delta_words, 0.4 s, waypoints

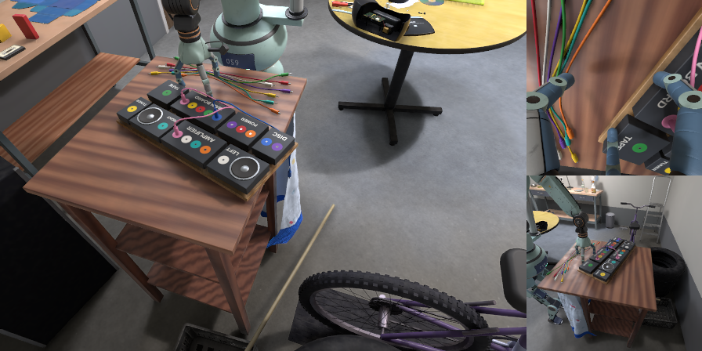R -219 566 842, 1 100 1, -59 1 -81, 117, tips 0 -68 147, 60 31 147, -57 30 147. Base. Camera 1478, -4 77 63, 100 5 0

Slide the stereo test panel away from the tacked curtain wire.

R left 41 down 1 near 24 ccw 7 open 5t500500500i499502500m494506499 B500500500
